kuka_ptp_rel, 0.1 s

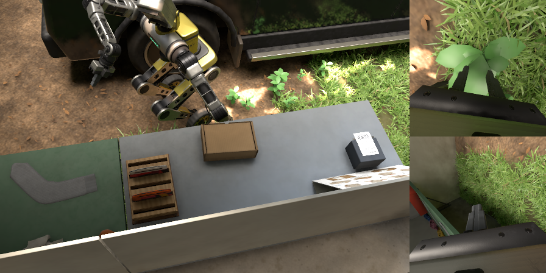R joints 125 7 -106 99 80 -74 4, 492 36 774, 67 0 -74, -74 0 -67, 0. L joints -8 59 -110 75 -55 -30 87, -106 420 195, 0 0 -100, 91 41 0, 40. Torso joints 71. Base. Camera 737 1195 2146, -33 -38 -87, -81 59 5

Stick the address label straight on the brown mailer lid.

R: GRIP(0.4)
L: PTP_REL {A1 0.94, A2 0.56, A3 -0.12, A4 2.92, A5 3.49, A6 -0.83, A7 -3.49}
